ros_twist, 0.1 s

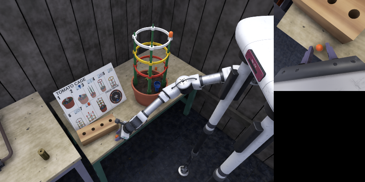R 98 731 27, -2 57 -82, 100 1 -1, 42. Base. Camera -490 553 1153, 67 5 -74, 7 -100 0

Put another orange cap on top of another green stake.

twist: {linear: {x: 0.000, y: 0.000, z: 0.000}, angular: {x: 0.00, y: 0.00, z: 0.00}}
gripper: {position: 0.002}
cmd_vel: {linear: {x: 0.000, y: 0.000}, angular: {z: 0.00}}
